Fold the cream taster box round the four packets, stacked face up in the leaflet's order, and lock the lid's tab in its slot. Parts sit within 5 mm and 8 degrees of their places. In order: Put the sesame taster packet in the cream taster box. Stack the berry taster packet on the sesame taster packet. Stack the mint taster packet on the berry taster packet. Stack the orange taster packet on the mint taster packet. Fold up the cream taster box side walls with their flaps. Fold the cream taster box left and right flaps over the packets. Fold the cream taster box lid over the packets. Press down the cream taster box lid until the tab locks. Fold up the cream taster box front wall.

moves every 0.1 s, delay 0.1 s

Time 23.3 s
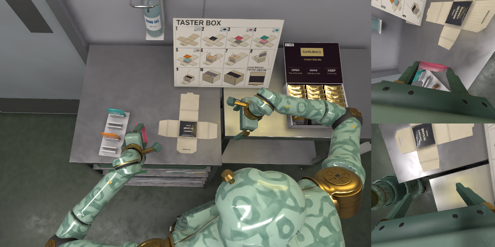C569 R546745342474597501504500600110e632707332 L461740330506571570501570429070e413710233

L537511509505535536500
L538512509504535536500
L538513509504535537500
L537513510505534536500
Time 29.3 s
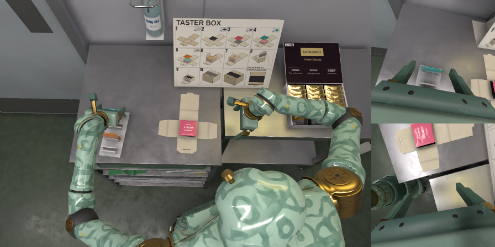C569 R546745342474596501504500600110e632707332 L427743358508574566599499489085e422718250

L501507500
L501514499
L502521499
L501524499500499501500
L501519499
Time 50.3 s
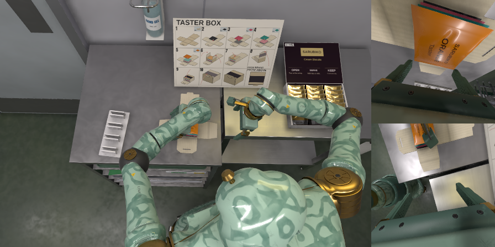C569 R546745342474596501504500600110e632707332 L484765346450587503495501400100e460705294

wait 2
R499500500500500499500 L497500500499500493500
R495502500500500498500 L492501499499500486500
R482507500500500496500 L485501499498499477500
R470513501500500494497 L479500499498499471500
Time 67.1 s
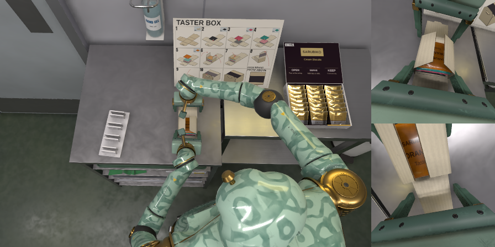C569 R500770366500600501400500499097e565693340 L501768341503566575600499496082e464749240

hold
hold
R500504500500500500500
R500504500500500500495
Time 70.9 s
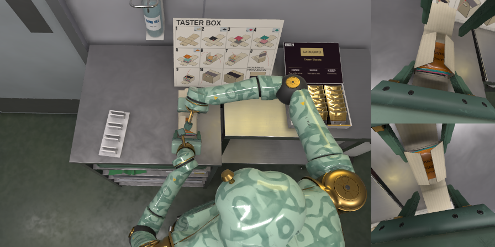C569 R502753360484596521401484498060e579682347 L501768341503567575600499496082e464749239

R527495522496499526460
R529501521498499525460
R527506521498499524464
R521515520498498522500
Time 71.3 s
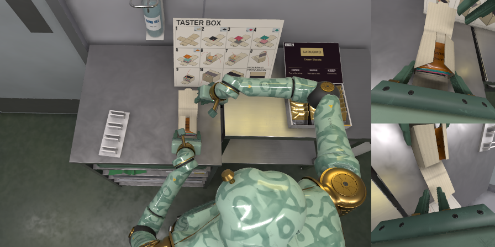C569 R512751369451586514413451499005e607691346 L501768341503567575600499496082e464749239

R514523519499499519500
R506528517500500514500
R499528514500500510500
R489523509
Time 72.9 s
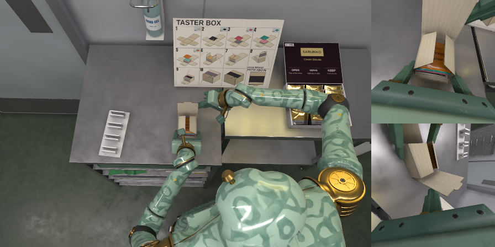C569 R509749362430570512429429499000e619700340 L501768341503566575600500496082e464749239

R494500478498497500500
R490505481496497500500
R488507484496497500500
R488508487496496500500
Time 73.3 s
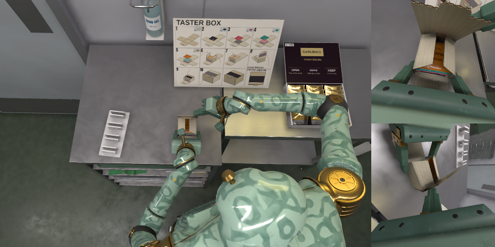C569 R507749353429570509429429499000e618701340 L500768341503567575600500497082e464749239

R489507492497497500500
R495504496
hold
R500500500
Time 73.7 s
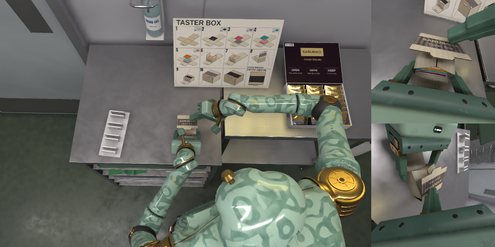C569 R503751349429571503429429499000e614703340 L500768341503567575600500496082e464749239

hold
L500500500500500500500
hold
hold
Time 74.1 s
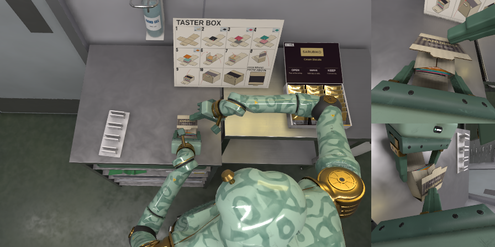C569 R503752349429571503429429499000e614703340 L500768341503567575600499496082e464749239

hold
L500500500500500500510
R500501499500499500500
R500504498499499500500
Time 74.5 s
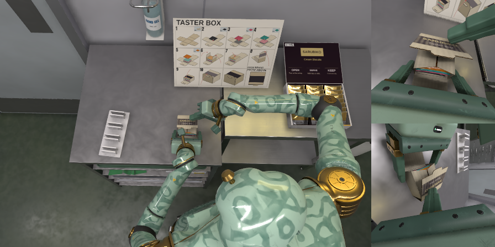C569 R503751349429571503429429499000e614703340 L500768341503567575600499496092e464749239

R499508496499499500500
R499509494498499500500
R499509493498498500500 L500500500500500500492
R500507493
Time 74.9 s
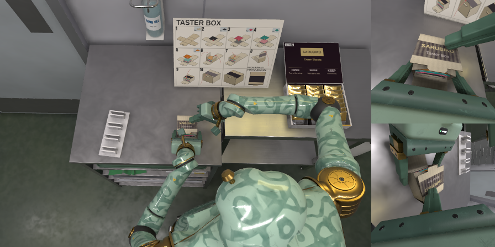C569 R503754348429570500430429499000e614705340 L500768341503567575600499496088e464749239

R500506493
R500504493
R500504495
R500504496
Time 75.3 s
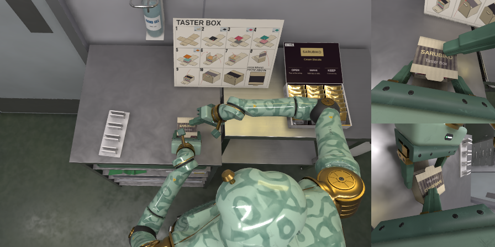C569 R503756345429570500430429499000e614706339 L500768341503567575600499496084e464749239

hold
hold
L501499499
L500498497499500501500
L500496489494499501500
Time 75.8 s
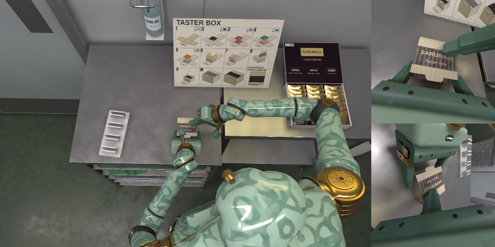C569 R503756345429570500430429499000e614706339 L500768341503567575600499496085e464749239

L500495480487498500516
L499497474477497500500
L499499473471497501500e539503517
L500499482479498501500e515498520
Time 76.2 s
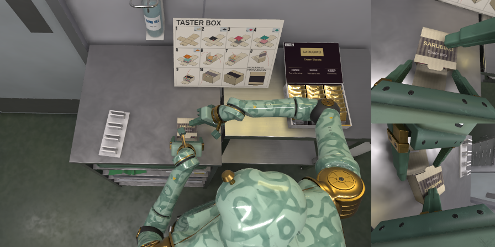C569 R503756345429570500430429499000e614706339 L500766333501582557600499499100e470750240

L500499493e482493519
Le461488519
Le457484520
Le458480522
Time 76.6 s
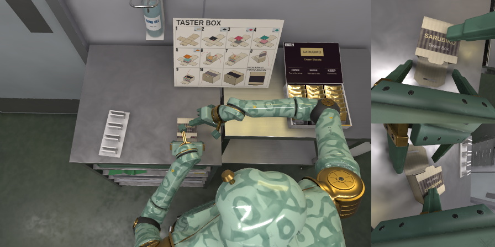C569 R503756345429570500430429499000e614706339 L501766329500588547600500500100e467748247

Le460477523
L499501499499500500500e463474524
L499503494488500500500e480478526
L499504487474500499497e500484530
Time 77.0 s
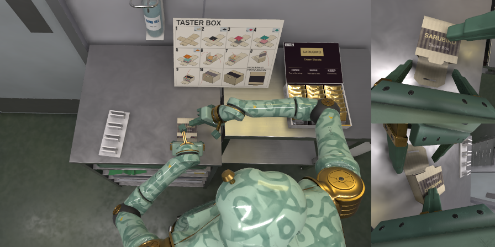C569 R503756345429570500430429499000e614706339 L500767329499589545600501501100e451739256

L500504486471500499500
L500506490476500500497
L500507494484500500500
L500506497490500500497
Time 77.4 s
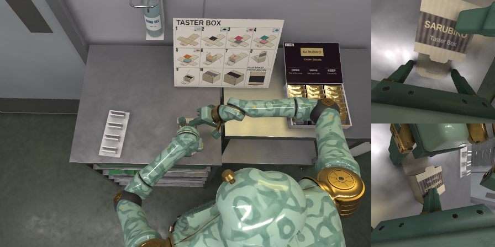C569 R503756345428570500430429499000e614706339 L500769324500599511600500501095e452733266

L500505499
L499505499498500500494
hold
L500505500500500501491
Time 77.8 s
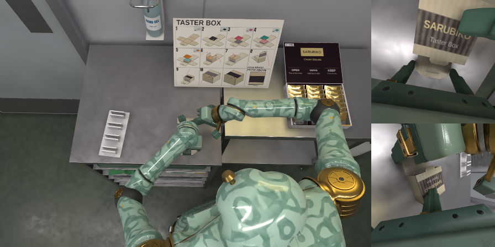C569 R503756345428570500430428499000e614706339 L500769324501600505600499501087e453732269

hold
L500505500
hold
L500505500501500500496
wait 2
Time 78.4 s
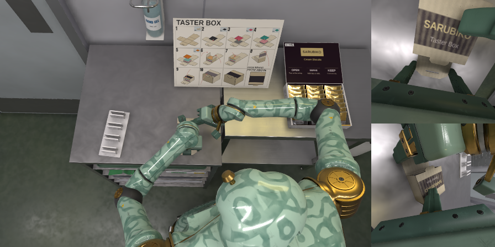C569 R503756345429570500430429498000e614706339 L500769324500600505600499501081e453732270

L500502500
L500500500
L500496500
L500491501
L500488503
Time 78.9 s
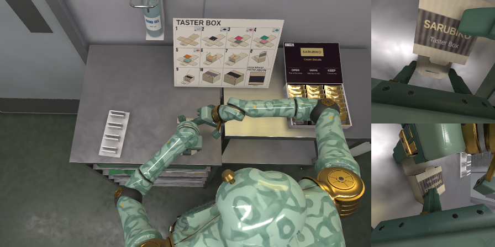C569 R503756345428570500430428499000e614706339 L500769324500600505600500501081e452732270

L500488504501500500500
L500490505502500500500
L500492504
hold
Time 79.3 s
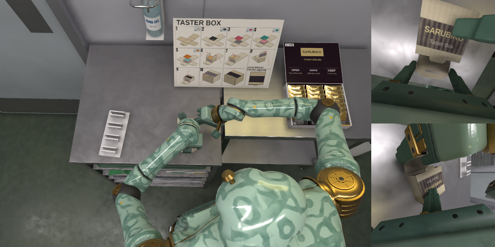C569 R503756345428570500430429499000e614706339 L500765325500600506600500500081e451729272

L500498501501500500517
hold
hold
hold
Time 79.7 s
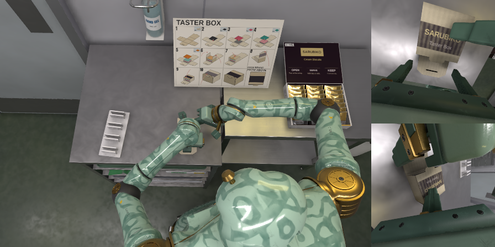C569 R503756345429570500430429499000e614706339 L501763326500600507600500500098e451728273

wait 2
L500500492502500500500
L500501483503500500500e494508486
L500504473504500499500
L501507469504500499500
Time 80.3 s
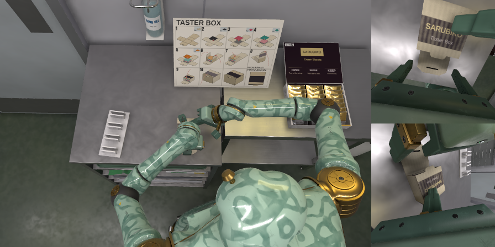C569 R503756345428570500430428499000e614706339 L501763324500600509600500500098e450730270

L503508474
L504508483500500500477
L505508492
L507507498499500501460
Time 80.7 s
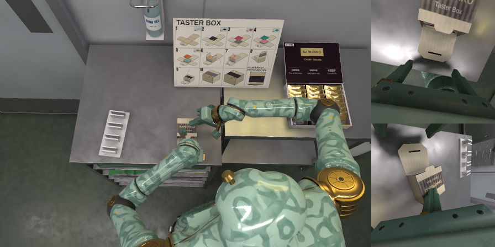C569 R503756345429570500430429499000e614706339 L501766312500599514600499501098e447734262

L506504504501500500460
L503502508503500500460
L501500508507500500500
L500497508511500500460e503508488
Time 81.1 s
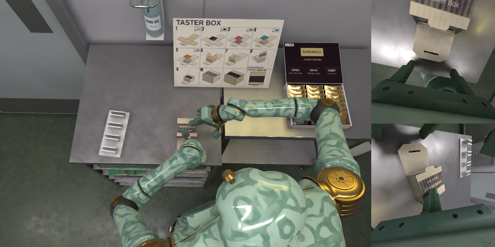C569 R503756345428570500430428499000e614706339 L504769313500599515600500501075e449735262

L500495506514500500460
L500493506516500500460
L500491507514500500471
L500489509511500500500
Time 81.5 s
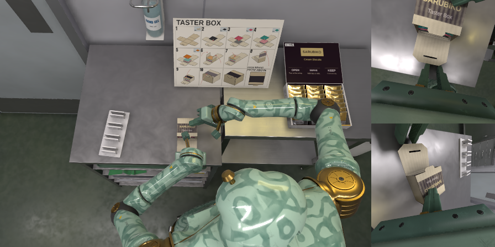C569 R503756345428570500430429499000e614706339 L504767316500595532600500501019e449738256

L500489511508500500500
L500490513507500500500
L500492515507500500500
L500495516507500500500
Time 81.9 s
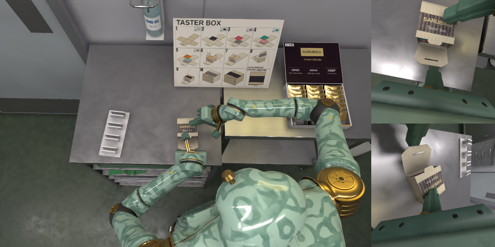C569 R503756345428570500430428499000e614706339 L504763320499590544600500501000e448737256

L500497516506501500500
L500498514506501500500
R500504498 L500499512506500500500
R500504497 L500500510505500500500
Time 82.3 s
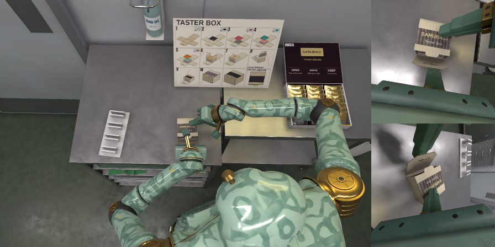C569 R503756345428570500430428499000e614706339 L504761326500585552600500500000e448736258

L500500508504500499500
R500504496 L500500506504500499500
L500500505503500500500
L500500503502500500500
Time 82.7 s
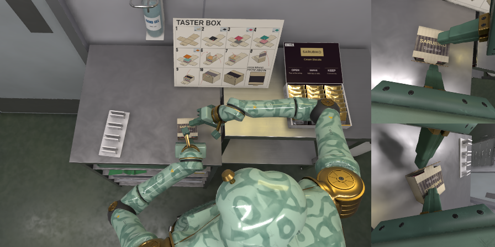C569 R503756345428570500430428498000e614707339 L504761330500582557600500501000e447736258

L500499502
hold
hold
L500500500
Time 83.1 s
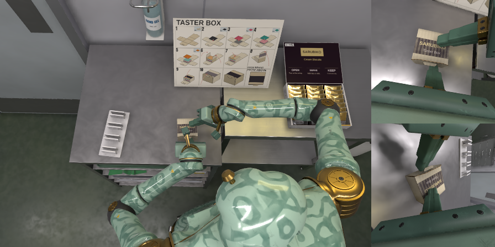C569 R503756345428570500430428499000e614707339 L504761331500581559600500501000e447736258

hold
R500503498 L499498497
R501501499 L498494495500501500500
R503495499 L494488492497504500500
R508488500 L489482492495507501500
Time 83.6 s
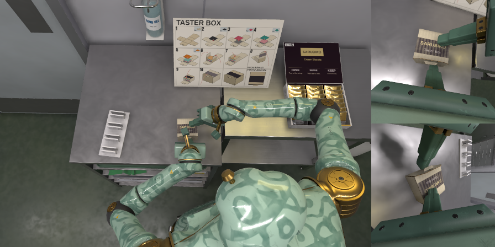C569 R503756344429570500430429499000e614707339 L503760330501581558600500499000e446736257

R516480501501501498500 L481477495492512502500
R525475500503502495500 L474474498489518502500
R535474499506505491500 L468475502490522502500
R543475498509507487530e525470500 L463477505492525501513
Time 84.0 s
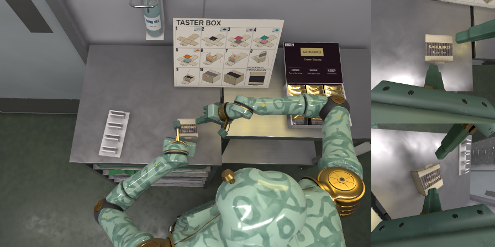C569 R509749345431572502428431499000e620702339 L496752328508587549599501483000e438729259

R546476497511508485500e522468500 L458480509496527500500
R544478498511508485540e518471500 L455482512499529500531
R534484499508506488540e512480499 L456485512501528499500
R524489499505504492527e507485499 L459486512502526499540
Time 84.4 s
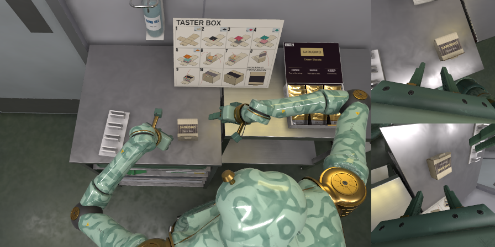C569 R527739344447582520416446498052e629690339 L480743331523590538585500448040e425717256

R512494499502503495500 L469489509502520499500
R505498499501501498500 L479492505501514499500
L490496502501507500500
L497499501
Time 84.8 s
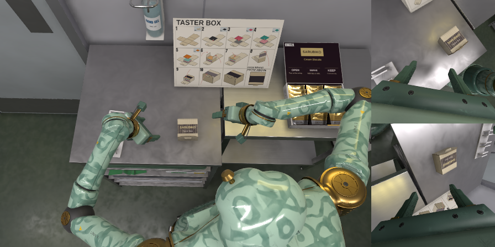C569 R534736344454585526412453499079e631686339 L466738335536588530565499424080e421712254

L500500500
hold
hold
hold
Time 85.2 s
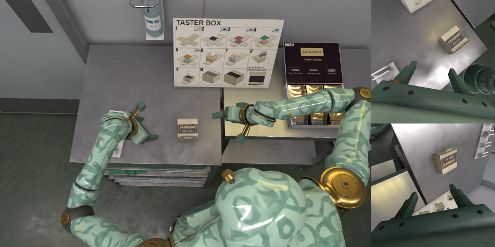C569 R534736344454585526412453499079e631686339 L465738335536588531565500424080e421712254

hold
hold
hold
hold
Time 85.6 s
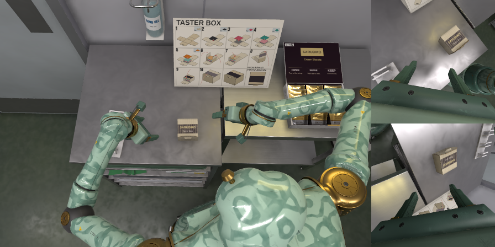C569 R534736344454585526412453499079e631686339 L465738335536588531565500424080e421712254

done
